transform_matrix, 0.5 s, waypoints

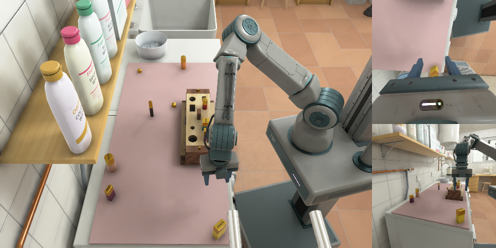R 468 106 160, 0 -1 -100, -100 10 0, 58. Base. Camera 692 601 1038, -16 -65 -75, -97 25 -1
matrix: -0.099 -0.995 -0.003 0.468 -0.995 0.099 -0.005 0.106 0.005 0.003 -1.000 0.160; gripper: 0.058
base: 0.000 0.000 0.000

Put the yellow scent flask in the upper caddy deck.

matrix: 0.423 -0.906 -0.002 0.489 -0.906 -0.423 0.003 0.215 -0.004 0.001 -1.000 0.138
